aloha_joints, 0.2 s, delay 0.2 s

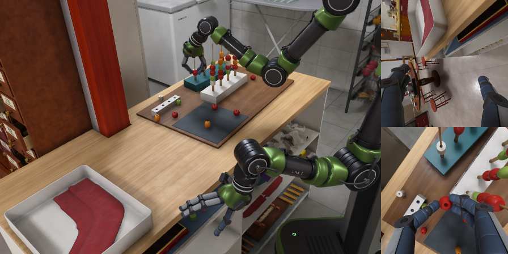R joints 27 27 98 9 -86 150, 601 -491 164, -1 -21 -98, -100 -3 2, 18, tips 0 -17 145, 12 17 146, -12 19 146. L joints 15 5 113 0 -104 0, 593 352 102, 78 20 -60, -58 -15 -80, 126, tips 0 75 145, 12 -74 147, -12 -74 147. Torso joints 636. Base. Camera 581 1011 861, 3 -83 -56, -100 0 -6
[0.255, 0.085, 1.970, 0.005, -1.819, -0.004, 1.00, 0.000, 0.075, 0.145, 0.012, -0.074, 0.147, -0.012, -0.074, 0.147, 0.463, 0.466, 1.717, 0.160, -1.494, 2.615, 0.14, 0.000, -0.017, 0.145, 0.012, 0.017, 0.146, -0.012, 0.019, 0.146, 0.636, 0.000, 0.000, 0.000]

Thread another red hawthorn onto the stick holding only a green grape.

[0.255, 0.084, 1.971, 0.005, -1.820, -0.003, 1.00, 0.000, 0.075, 0.145, 0.012, -0.074, 0.147, -0.012, -0.074, 0.147, 0.630, 0.639, 1.632, 0.263, -1.602, 2.503, 0.03, 0.000, -0.009, 0.142, 0.012, 0.011, 0.145, -0.012, 0.013, 0.144, 0.636, 0.000, 0.000, 0.000]
